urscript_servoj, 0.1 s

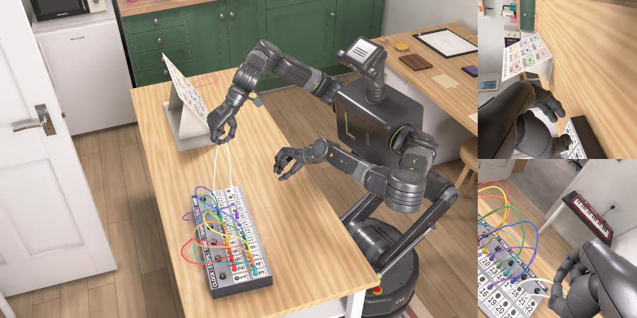R joints 138 18 -102 69 95 -79 51, 615 -74 327, 0 0 -100, 100 -1 0, 0, tips 17 39 108, 19 51 108, 6 45 62, -10 43 56, -22 42 51. L joints 120 37 -102 128 66 -34 -11, 434 -27 143, 65 -19 -73, 28 96 0, 24, tips 15 -27 124, 23 -66 125, 6 -66 125, -10 -40 66, -21 -39 60. Torso joints 178. Base. Camera 1096 1004 1213, -34 -70 -63, -87 49 -6
servoj([2.4046, 0.3148, -1.7843, 1.2101, 1.6570, -1.3825, 0.8928]) # right
rq_move(255) # right
set_thumb([0.017, 0.039, 0.108]) # right
set_index([0.019, 0.051, 0.108]) # right
set_middle([0.006, 0.045, 0.062]) # right
set_ring([-0.010, 0.043, 0.056]) # right
set_little([-0.022, 0.042, 0.051]) # right
servoj([2.0977, 0.6458, -1.7843, 2.2387, 1.1598, -0.6018, -0.1870]) # left
rq_move(191) # left
set_thumb([0.015, -0.027, 0.124]) # left
set_index([0.023, -0.066, 0.125]) # left
set_middle([0.006, -0.066, 0.125]) # left
set_ring([-0.010, -0.040, 0.066]) # left
set_little([-0.021, -0.039, 0.060]) # left
set_torso([0.178])
set_base([0.000, 0.000, 0.0000])

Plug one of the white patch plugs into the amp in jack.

servoj([2.4251, 0.3357, -1.7743, 1.3206, 1.6538, -1.4007, 0.9834]) # right
rq_move(253) # right
set_thumb([0.021, 0.062, 0.091]) # right
set_index([0.024, 0.031, 0.092]) # right
set_middle([0.006, 0.045, 0.063]) # right
set_ring([-0.011, 0.043, 0.056]) # right
set_little([-0.021, 0.041, 0.051]) # right
servoj([2.0607, 0.7218, -1.7781, 2.3636, 1.0306, -0.6454, -0.1104]) # left
set_middle([0.006, -0.067, 0.125]) # left
set_ring([-0.010, -0.040, 0.065]) # left
set_base([0.000, 0.000, 0.0001])
